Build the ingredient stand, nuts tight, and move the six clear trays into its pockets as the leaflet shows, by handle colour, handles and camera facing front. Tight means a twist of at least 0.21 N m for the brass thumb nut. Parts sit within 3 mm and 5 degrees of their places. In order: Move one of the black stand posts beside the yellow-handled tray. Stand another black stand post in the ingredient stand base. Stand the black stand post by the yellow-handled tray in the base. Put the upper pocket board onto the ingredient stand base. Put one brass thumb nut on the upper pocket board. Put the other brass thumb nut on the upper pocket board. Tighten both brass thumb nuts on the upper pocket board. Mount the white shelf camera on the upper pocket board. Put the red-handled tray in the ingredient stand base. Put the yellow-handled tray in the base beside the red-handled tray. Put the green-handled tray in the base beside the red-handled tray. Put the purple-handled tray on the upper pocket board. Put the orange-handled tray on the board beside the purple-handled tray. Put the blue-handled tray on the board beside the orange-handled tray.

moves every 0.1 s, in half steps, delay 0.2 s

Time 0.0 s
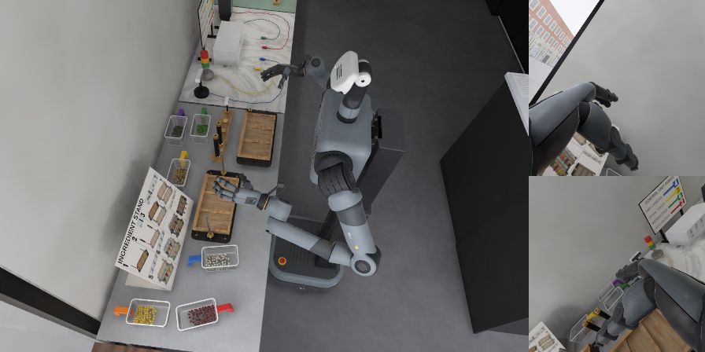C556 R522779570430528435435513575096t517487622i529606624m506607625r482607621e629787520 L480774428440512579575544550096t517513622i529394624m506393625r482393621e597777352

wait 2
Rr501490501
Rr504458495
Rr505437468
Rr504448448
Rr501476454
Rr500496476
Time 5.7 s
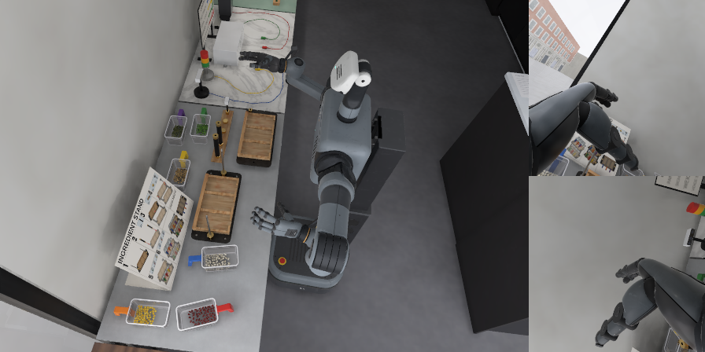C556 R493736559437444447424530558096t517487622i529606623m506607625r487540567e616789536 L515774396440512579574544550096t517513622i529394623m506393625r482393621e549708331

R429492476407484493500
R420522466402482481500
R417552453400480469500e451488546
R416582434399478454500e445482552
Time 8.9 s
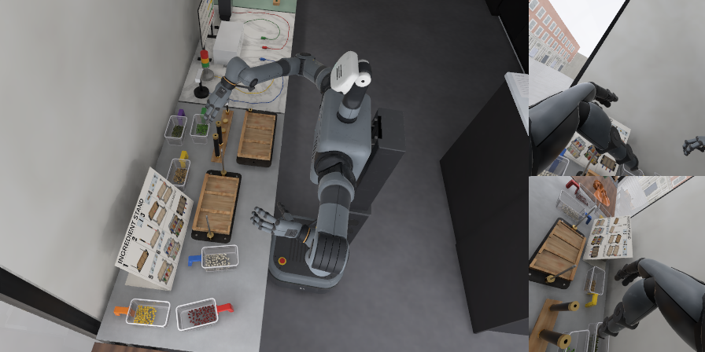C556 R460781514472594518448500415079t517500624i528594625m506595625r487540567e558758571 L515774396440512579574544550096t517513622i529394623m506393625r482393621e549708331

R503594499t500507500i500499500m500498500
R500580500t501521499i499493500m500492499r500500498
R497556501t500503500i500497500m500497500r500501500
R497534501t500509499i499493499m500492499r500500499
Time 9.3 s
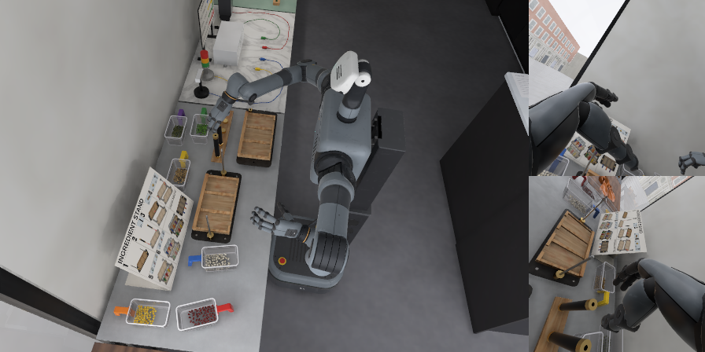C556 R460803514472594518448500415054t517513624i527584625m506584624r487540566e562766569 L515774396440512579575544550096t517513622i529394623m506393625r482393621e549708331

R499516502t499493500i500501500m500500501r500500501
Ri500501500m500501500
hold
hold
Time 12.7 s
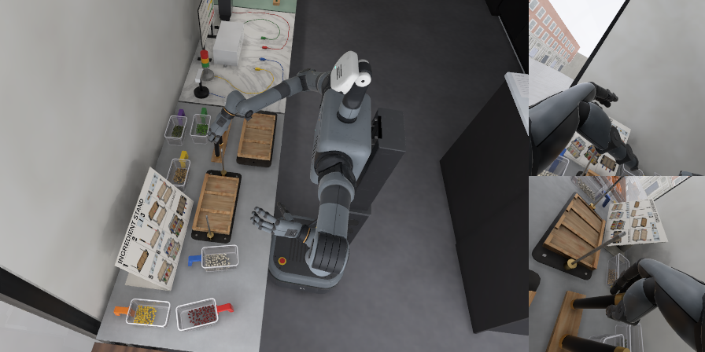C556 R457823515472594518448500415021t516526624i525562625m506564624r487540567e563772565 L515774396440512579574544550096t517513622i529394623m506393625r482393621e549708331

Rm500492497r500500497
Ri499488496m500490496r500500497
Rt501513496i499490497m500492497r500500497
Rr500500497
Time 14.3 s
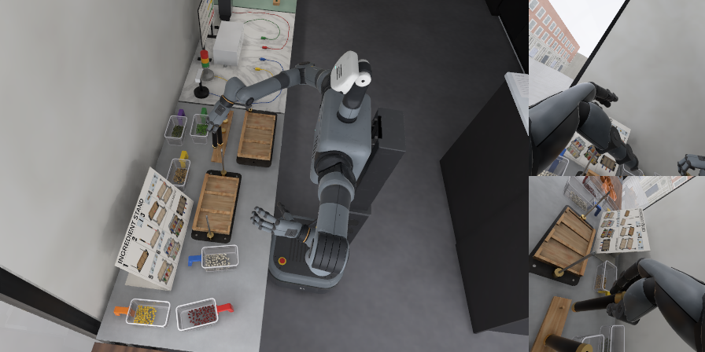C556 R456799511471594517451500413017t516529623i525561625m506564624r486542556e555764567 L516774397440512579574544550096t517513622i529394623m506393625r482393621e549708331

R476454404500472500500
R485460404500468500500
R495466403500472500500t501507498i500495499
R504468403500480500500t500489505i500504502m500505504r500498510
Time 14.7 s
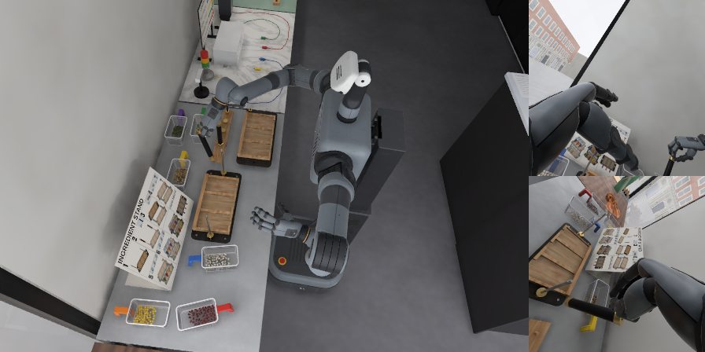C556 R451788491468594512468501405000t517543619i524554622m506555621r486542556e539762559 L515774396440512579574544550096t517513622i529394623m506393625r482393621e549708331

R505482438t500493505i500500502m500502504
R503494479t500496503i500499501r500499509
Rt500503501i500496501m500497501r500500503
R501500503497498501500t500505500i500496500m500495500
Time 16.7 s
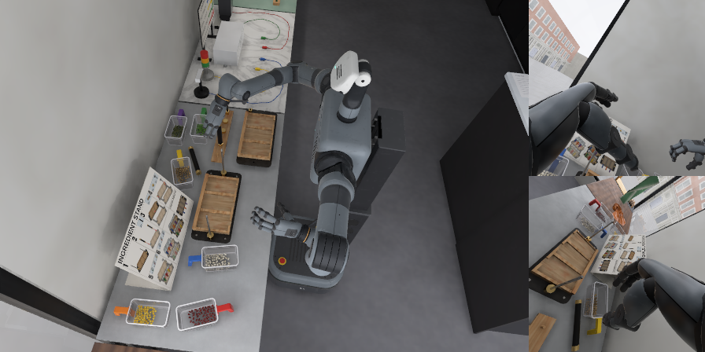C556 R457792505468594511467500406052t517512623i527581624m506581624r487540566e555761569 L515774397440512579575544550096t517513622i529394623m506393625r482393621e549708331

R521538592501520498500
R519544580501518498500
R514550561502514501500
R507544541502510501500
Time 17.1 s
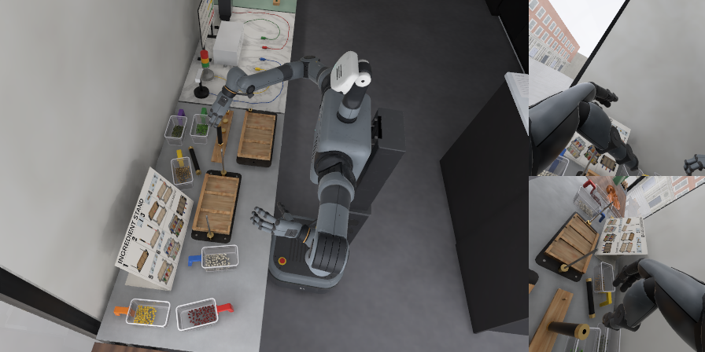C556 R461801528470594516452500412052t517512623i527581624m506581624r487540566e568759573 L516774397440512579575544550096t517513622i529394623m506393625r482393621e549708331

R501534519
R499520506500502500500
hold
R500500500
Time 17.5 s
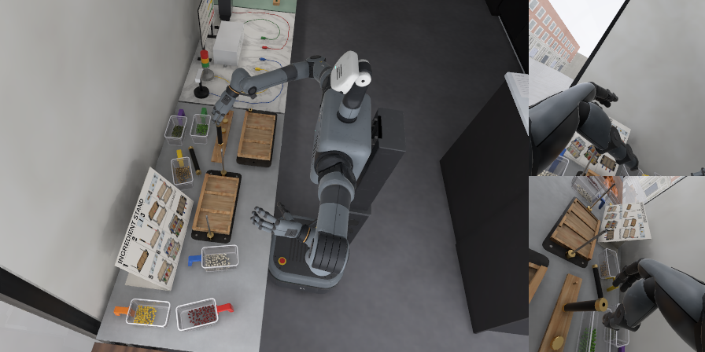C556 R462808534471594518448500415052t517512623i527581624m506581624r487540566e571761573 L515774396440512579575544550096t517513622i529394623m506393625r482393621e549708331

hold
hold
R500504500
R497512501
R495526504
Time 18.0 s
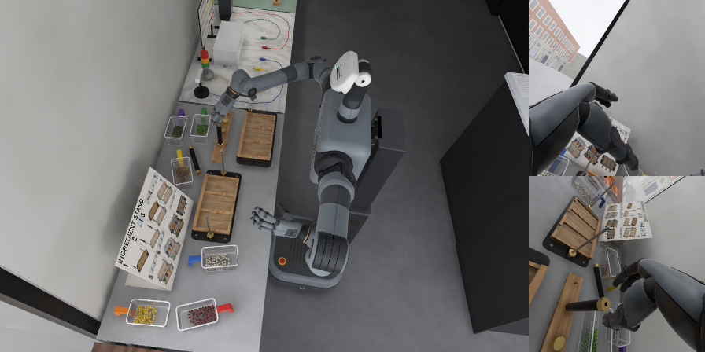C556 R462809534471594518448500415052t517512623i527581624m506581624r487540566e571761573 L515774396440512579574544550096t517513622i529394623m506393625r482393621e549708331

R493538505
R494546503
R494546503
R495540504
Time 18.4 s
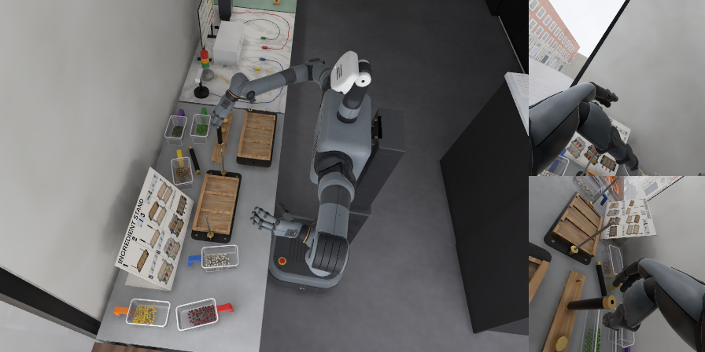C556 R461816534471594518448500415052t517512623i527581624m506581624r487540566e570764571 L515774396440512579574544550096t517513622i529394623m506393625r482393621e549708331

R496528502
R499514502
hold
R500502500
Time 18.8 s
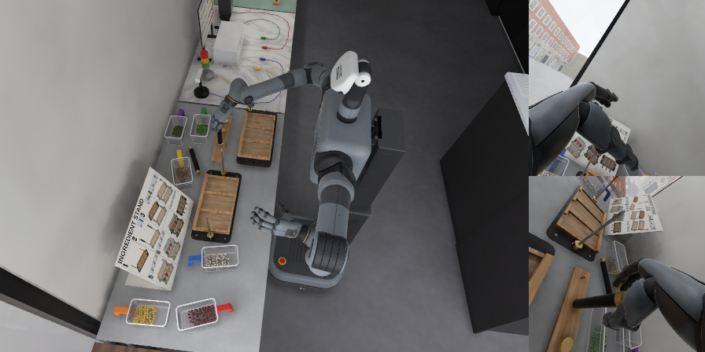C556 R460823535471594518448500415052t517512623i527581624m506581624r487540566e570767570 L515774396440512579575544550096t517513622i529394623m506393625r482393621e549708331

hold
Rt500501500
Rt500506500i500495500m500495500
hold
Rt500505500i500495500m500495500
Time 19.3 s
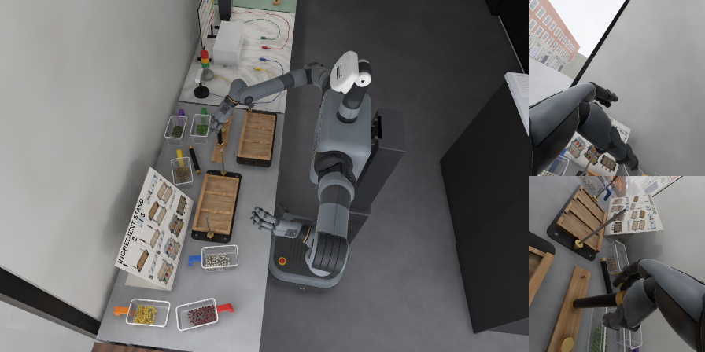C556 R460823535471594518448500415052t517513623i527580624m506581624r487540566e570767570 L515774396440512579575544550096t517513622i529394623m506393625r482393621e549708331

Rt500504500i500495500m500495500
Rt500504500m500495500
Ri500496500m500495500
Rt500504500i500496500m500495500
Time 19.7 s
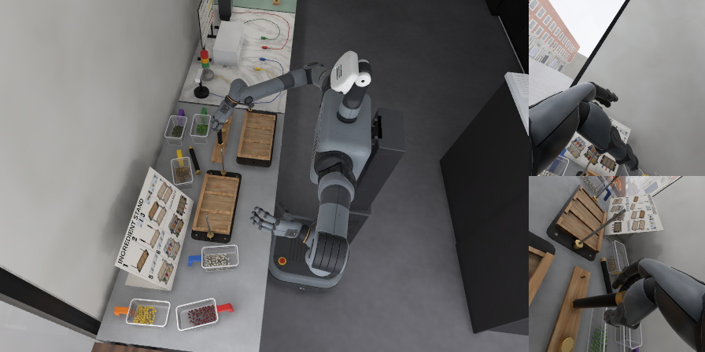C556 R460823535471594518448500415038t517519624i526574624m506574624r487540566e570767570 L515774396440512579574544550096t517513622i529394623m506393625r482393621e549708331

Rt500504500i500496500m500495500
Rt500504500i500496500m500495500
Rt500504500i500496500m500495500
Rt500504500i500496500m500495500
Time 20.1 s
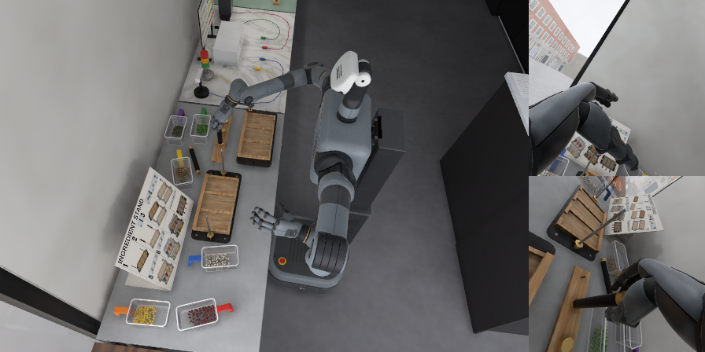C556 R460823535471594518448500415029t517523624i526569624m506568625r487540566e570767570 L515774396440512579574544550096t517513622i529394623m506393625r482393621e549708331

Rt500505500i500496500m500495500
Rt500499500i500496500m500500499
Rt500499500i500496500m500501500
Ri500496500
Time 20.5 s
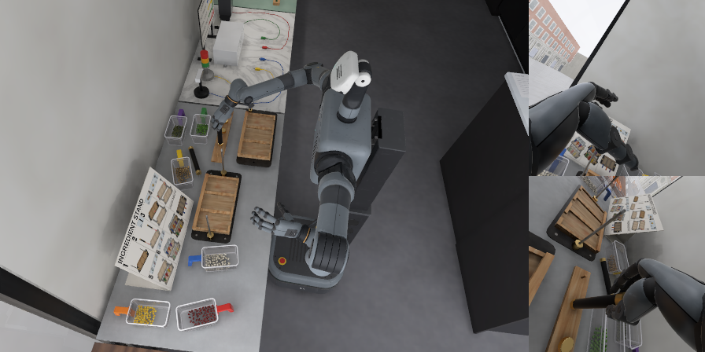C556 R460823535471594518448500415021t517527624i525564624m506563625r487540566e570767570 L515774396440512579574544550096t517513622i529394623m506393625r482393621e549708331

Rt500503500i500500499
Rt501511498i500498499m500496499r500500499
Rt501515497i500496499m500494498r500500497
Rt501510497i500496499m500495498
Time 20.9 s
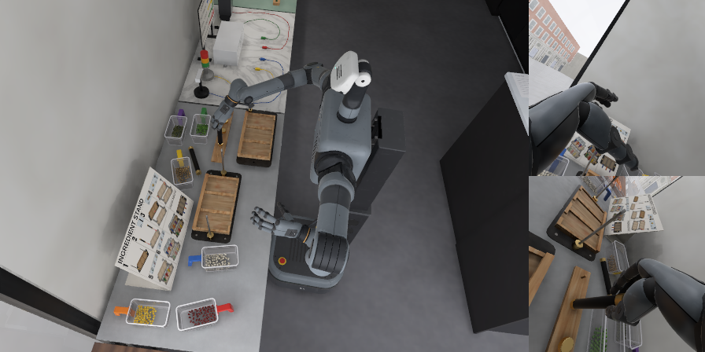C556 R460823535471594518448500415021t517526624i525562624m506565625r487540566e570767570 L515774396440512579574544550096t517513622i529394623m506393625r482393621e549708331

Rt501510497i500494498m500494497r500500497
Rt501511497i499493498m500493497r500500497
Rt501513496m500493497
Rr500500497
R500492500r500500497
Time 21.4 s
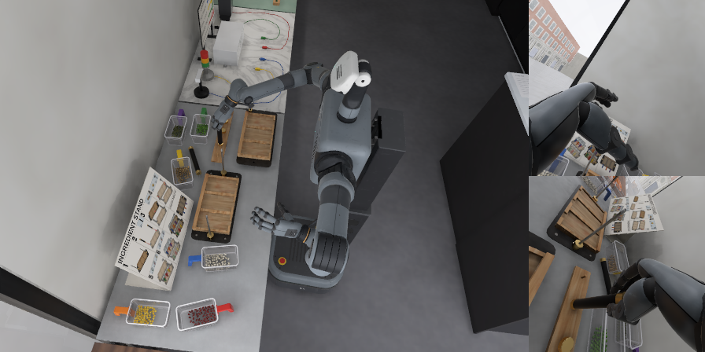C556 R460823535471594518448500415018t517529623i525562624m506564624r487540562e570767570 L515774396440512579574544550096t517513622i529394623m506393625r482393621e549708331

R500480500
R500458500t501514496m500492497r500501498
R500436500r500501498
R500424500i499492498
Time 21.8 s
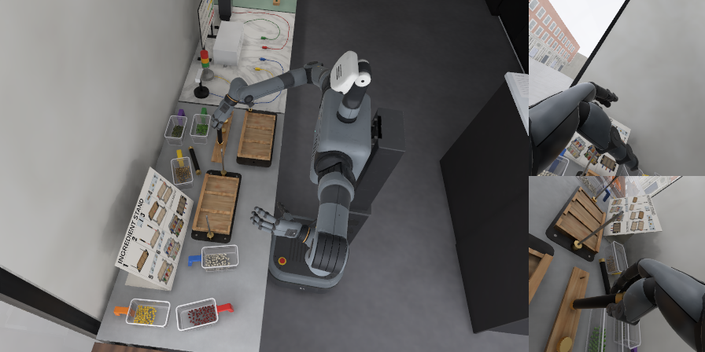C556 R460819535471594518448500415017t517529623i525562624m506564624r487541559e570765571 L515774397440512579575544550096t517513622i529394623m506393625r482393621e549708331

R502428497t501516495i499491497m500491496r500501499
R498436483500498500500t501519495m500490496
R491444463500494500500r500501499
R484450438500492500500t502519494
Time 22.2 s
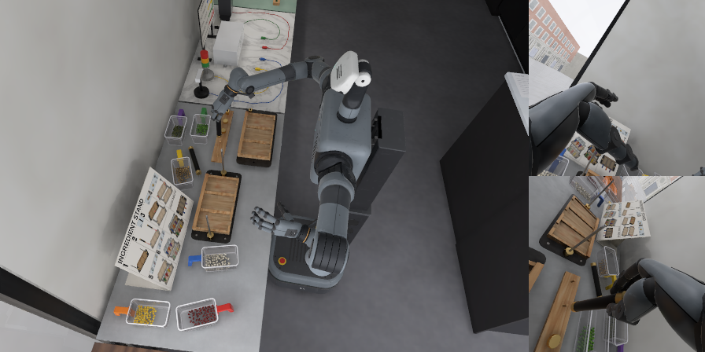C556 R459802533470594518449500414017t517529623i525561624m506564624r487542557e569760573 L515774397440512579574544550096t517513622i529394623m506393625r482393621e549708331

R481454416500490500500i499491497
R478458405500488500500
R477462402500486500500
R477466402500482500500
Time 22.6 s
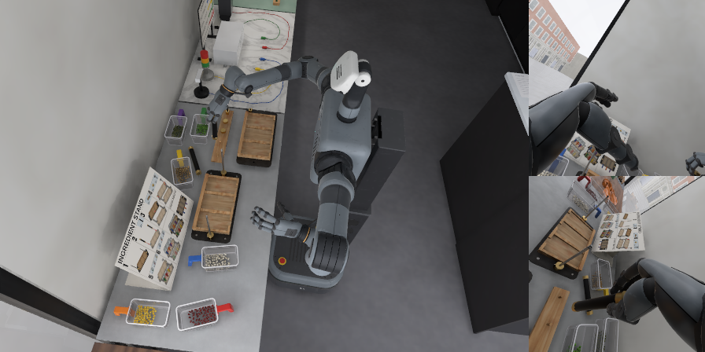C556 R456793517469594516455500411017t517530623i525561624m506564625r486543556e558760570 L515774396440512579574544550096t517513622i529394623m506393625r482393621e549708331

R477468402500480500500
R481470400500478500500
R488472399500478500500
R497472397497480501500
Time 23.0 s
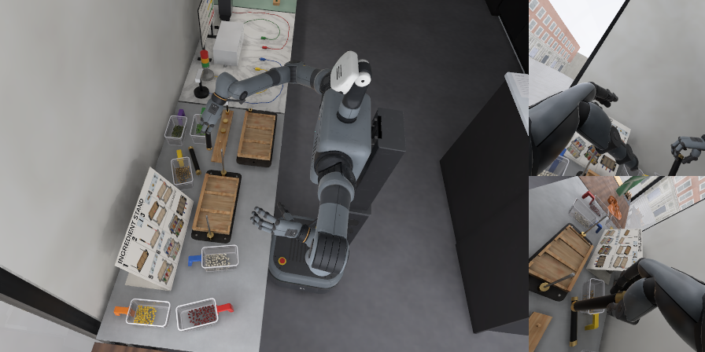C556 R451787495468594511468501405017t517530623i525561624m506564625r486543556e542761562 L515774397440512579574544550096t517513622i529394623m506393625r482393621e549708331

R501472397497484501500
R506472397500486500500
R507470398500490500500
R508470397499492502500
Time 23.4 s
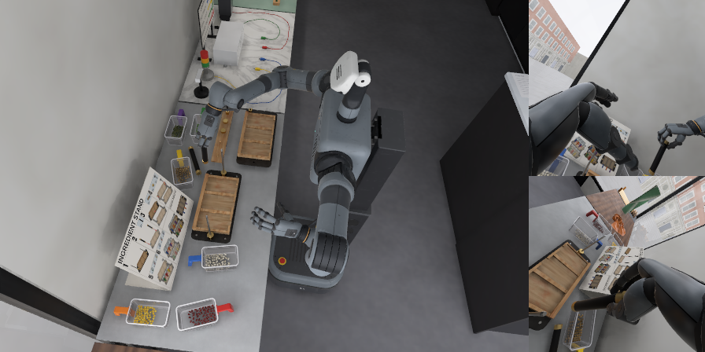C556 R451780469467594507482501402017t517530623i525561624m506564625r486543556e530760552 L515774396440512579574544550096t517513622i529394623m506393625r482393621e549708331

R510472398499492502500
R512472399499492502500
R512470399499492502500
R510472398500494500500
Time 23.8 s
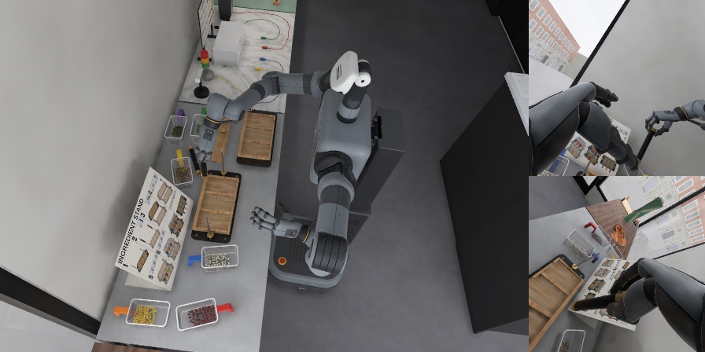C556 R453774446466594504488500401017t517530623i525561624m506564625r486543556e519758539 L515774396440512579574544550096t517513622i529394623m506393625r482393621e549708331

R510474398500494500500
R511476396499494502500
R511478396497494501500
R511482403497494501500e477466432
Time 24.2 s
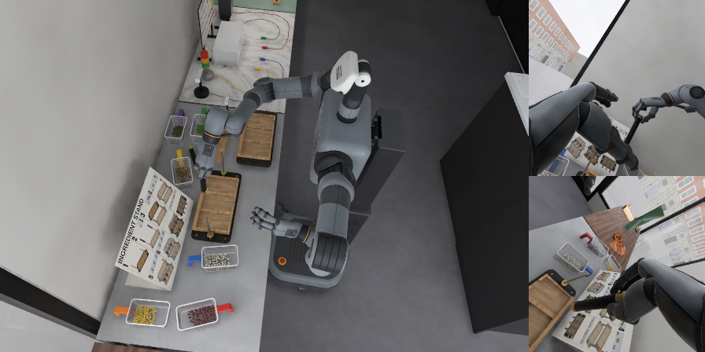C556 R455769426466594503492501400017t517530623i525561624m506564625r486543556e511753522 L515774396440512579574544550096t517513622i529394623m506393625r482393621e549708331

R510490414499494502500e480456442
R508498438e488470456
R505506464497496501500
R502508485
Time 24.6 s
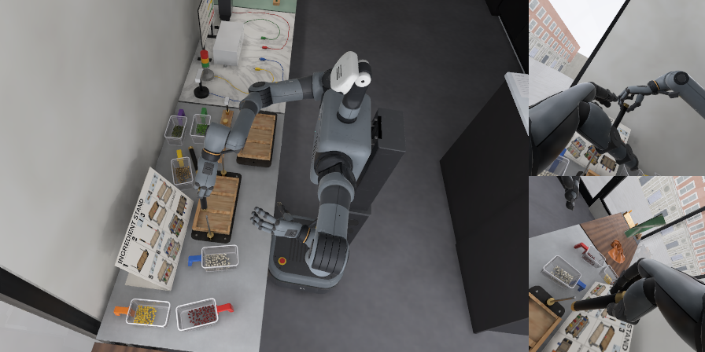C556 R457768407466594502496501400017t517530623i525561624m506564625r486543556e507745509 L515774396440512579574544550096t517513622i529394623m506393625r482393621e550708331

hold
R501500503500500500500
hold
hold
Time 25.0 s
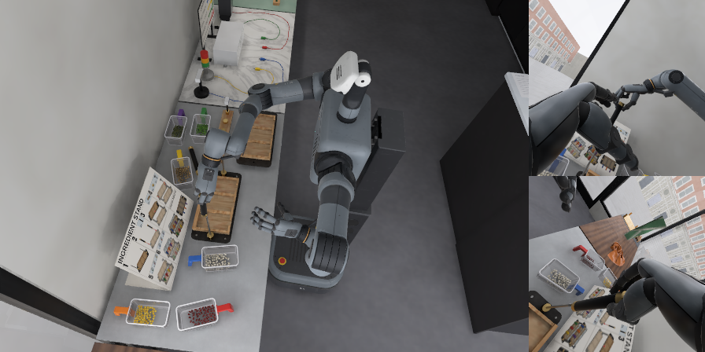C556 R457769405466594501497500400017t517530623i525561624m506564625r486543556e507746508 L515774396440512579575544550096t517513622i529394623m506393625r482393621e549708331

hold
R502502501498500496500
R501508503499500495500
R501510503499500495500
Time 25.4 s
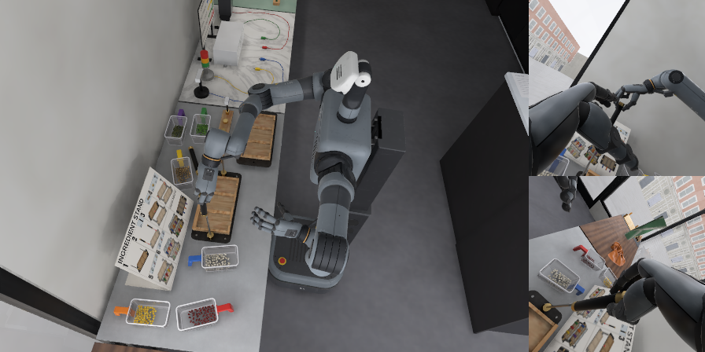C556 R457769405467594500497500400017t517530623i525561624m506564625r486543556e507746508 L515774396440512579575544550096t517513622i529394623m506393625r482393621e549708331

R502508501
Rt501518495
R500500500
hold
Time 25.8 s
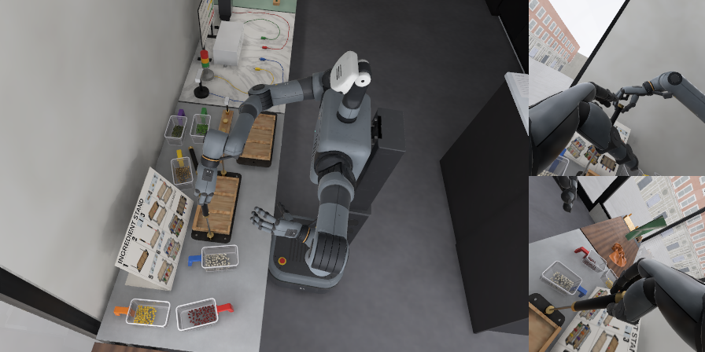C556 R458771405470595500497499400017t517530623i525561624m506564625r486543556e508747508 L515774396440512579575544550096t517513622i529394623m506393625r482393621e549708331

hold
R503498502
R506498501
R506498501
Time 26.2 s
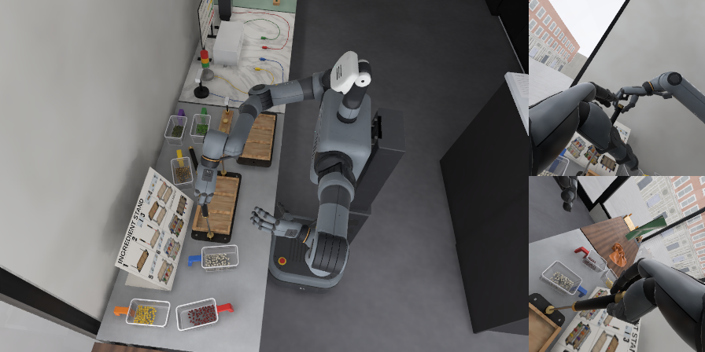C556 R458771405469595500497499400017t517529624i525561624m506564625r486543556e508747508 L515774396440512579575544550096t517513622i529394623m506393625r482393621e549708331

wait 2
R500498500
R500500500
R500506500
R500510500
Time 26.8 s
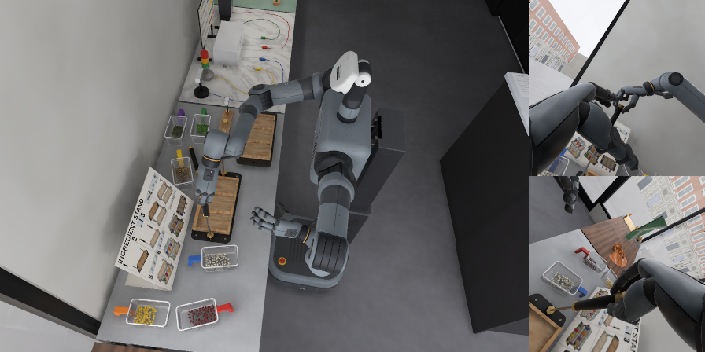C556 R458771405469595500497499400017t516529624i525561624m506564625r486543556e508747508 L515774396440512579575544550096t517513622i529394623m506393625r482393621e549708331

R500510500
R500510500
R500510500
R502508501
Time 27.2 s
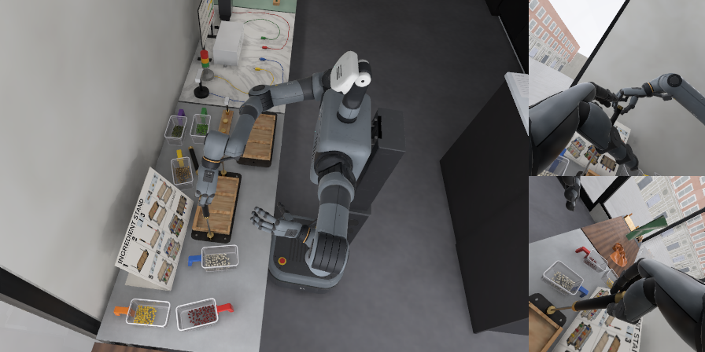C556 R458773405470595500497499400017t516529624i525561624m506564625r486543556e508748508 L515774396440512579575544550096t517513622i529394623m506393625r482393621e549708331

hold
hold
hold
hold
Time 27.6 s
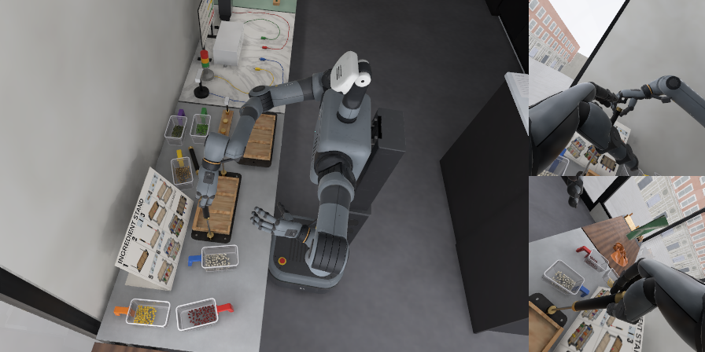C556 R458775405469595500497499400017t516529624i525561624m506564625r486543556e508749508 L515774396440512579575544550096t517513622i529394623m506393625r482393621e549708331

R500510500
R500524500
R499548502501500498500
R499566502
R499576502
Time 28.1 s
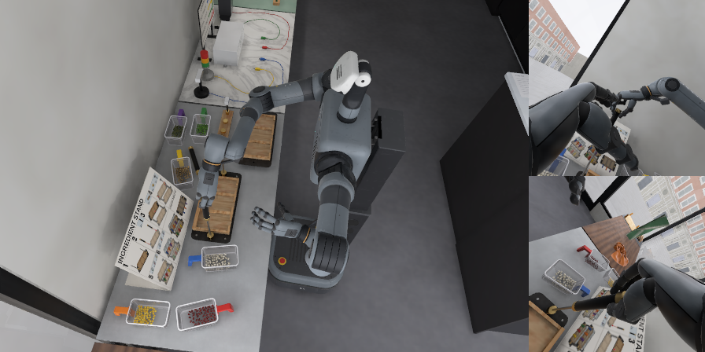C556 R458779405470595500497499400017t516529624i525561624m506564625r486543556e509752508 L515774396440512579575544550096t517513622i529394623m506393625r482393621e549708331

R500580500
R500584500
R500584500498500499500
R499578502
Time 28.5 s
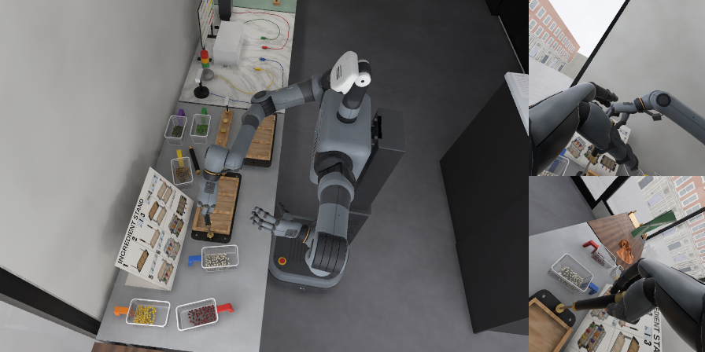C556 R458799405470595500497500400017t516529624i525561624m506564625r486543556e512759508 L515774396440512579575544550096t517513622i529394623m506393625r482393621e549708331

R499572502501500498500
R499554502
R501538503
R501524503
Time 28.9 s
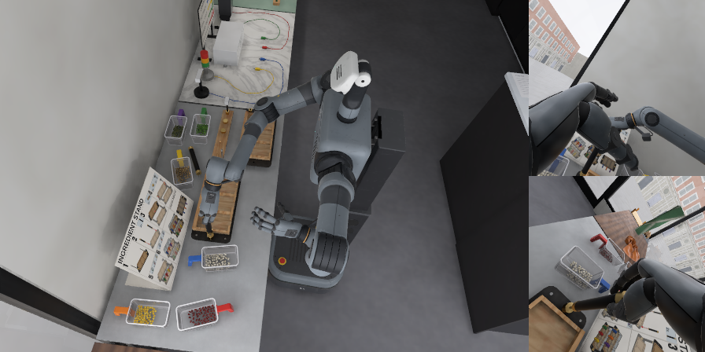C556 R457813405472596500497500400017t516530624i525561624m506564625r486543556e515765506 L515774396440512579574544550096t517513622i529394623m506393625r482393621e549708331

R501516503
R501508503
hold
R499500502
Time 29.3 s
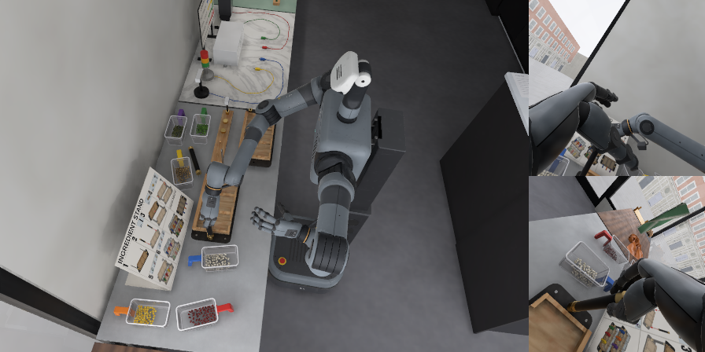C556 R458818405471596500497500400017t516530623i525561624m506564625r486543556e516766505 L515774396440512579574544550096t517513622i529394623m506393625r482393621e549708331

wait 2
Rt502513496i499493498m500492497
Rt501505499i500497499m500497499
Rt500499500i500501500m500501500
Rt499499500i500501500m500501500
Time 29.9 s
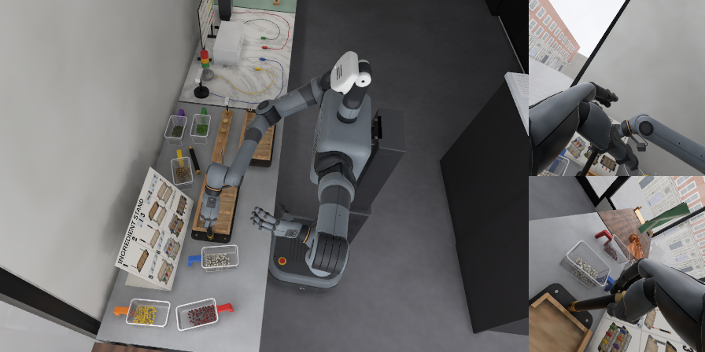C556 R457819405471596500497500400017t517529624i525562625m506564625r486543556e516766505 L515774396440512579574544550096t517513622i529394623m506393625r482393621e549708331

Rt499498500i500501500m500502500
Rt500498500i500502500m500502500
Rt500495500i501506500m500505500r500499502
Rt500490500i501513499m500510499r500499505
Rt500486500i502517499m500513499r500498507
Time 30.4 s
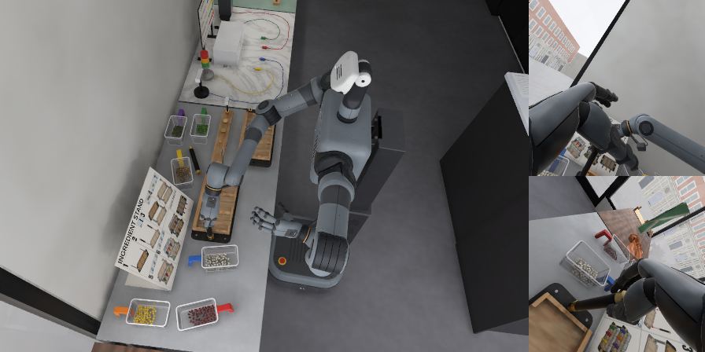C556 R457818406471596500497500400025t516526624i525566625m506568625r486542556e516766505 L515774396440512579575544550096t517513622i529394623m506393625r482393621e549708331

Ri501512500r500498506
Ri500505500m500505500r500499505
hold
Rr500500502
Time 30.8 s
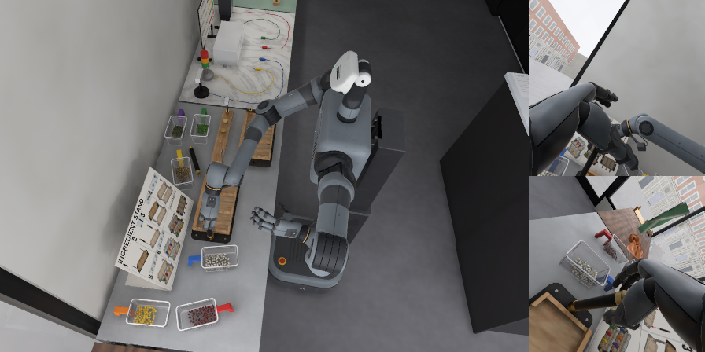C556 R457818406471596500497500400051t516514624i527581624m506581624r487540563e516766505 L515774396440512579575544550096t517513622i529394623m506393625r482393621e549708331

hold
Rr500500501
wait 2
R503490499
R504478500
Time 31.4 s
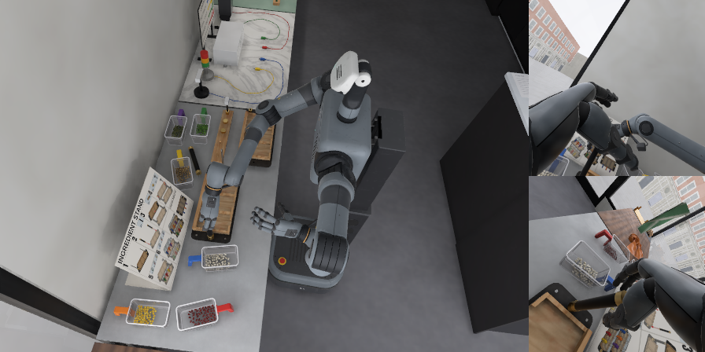C556 R457818405471596500497500400053t516512624i527581624m506581624r487540566e516766505 L515774396440512579574544550096t517513622i529394623m506393625r482393621e549708331

R506456501
R510438503
R510426510499506497500e487476523
R509422521499512495500
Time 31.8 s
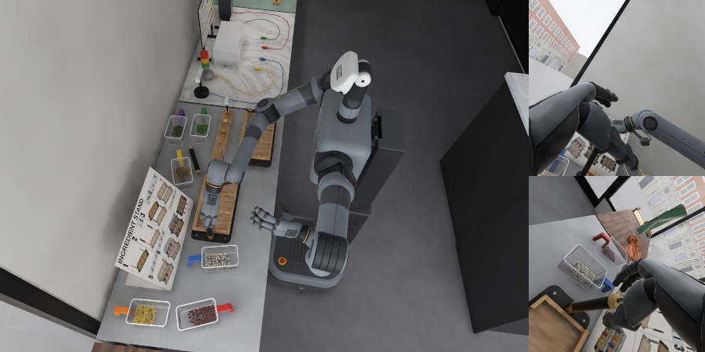C556 R459810406471596500497499400053t516512624i527581624m506581624r487540566e515764507 L515774396440512579575544550096t517513622i529394623m506393625r482393621e549708331

R504432546497518494500
R502446570496522491500
R496462588495526488500
R493474597495528488500
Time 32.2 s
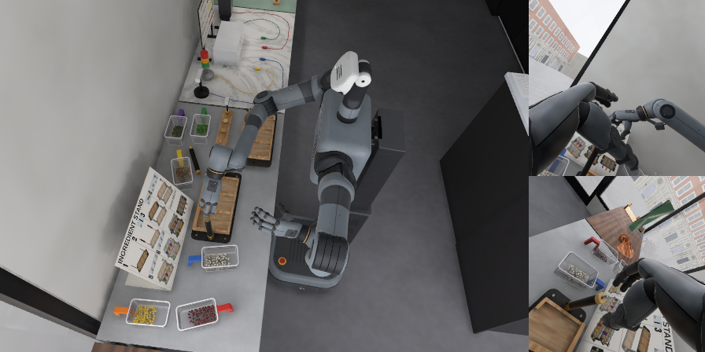C556 R460795415476597501484498401053t516512624i527581624m506581624r487540566e514761517 L515774396440512579574544550096t517513622i529394623m506393625r482393621e550708331

R494484600494528490500
R495488601494528490500
R495492601494526490500
R493494602494526490500
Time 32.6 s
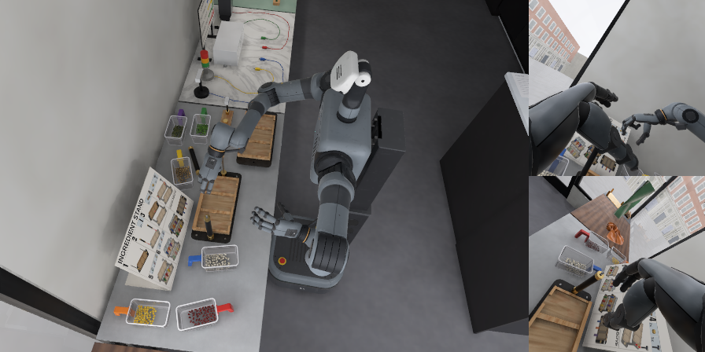C556 R459790437484599501464495407053t516512624i527581624m506581624r487540566e520764533 L515774396440512579575544550096t517513622i529394623m506393625r482393621e549708331

R493496602494526490500
R495496601493526492500
R495496601493526492500
R495494598493526492500
